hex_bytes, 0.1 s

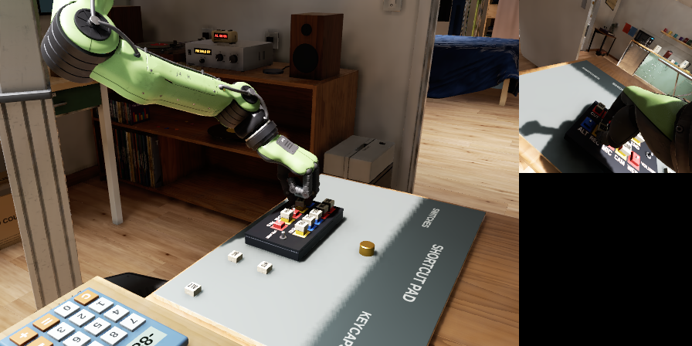R 83 387 828, 12 99 9, 92 -7 -39, 7, tips 15 30 125, 16 61 126, 6 43 74, -10 40 66. Base. Camera 445, 0 37 93, 100 0 0

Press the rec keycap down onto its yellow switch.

7FB8048008057FE87CFFF7FB81A7F38017EE7F48008007EC8008007EC800800800
